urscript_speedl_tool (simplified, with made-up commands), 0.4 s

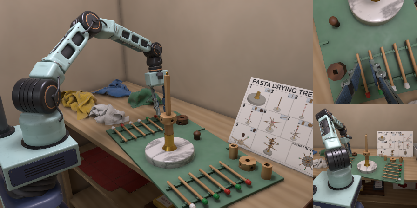R -3 593 1368, 10 97 -21, -88 -1 -48, 28. Base. Camera 700, -2 38 93, 100 5 0

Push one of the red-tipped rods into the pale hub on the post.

speedl(in_tool([-0.100, -0.046, 0.055, 0.00, -0.17, 0.01]), a=5)
rq_move(203)
set_base([0.000, 0.000, 0.000])
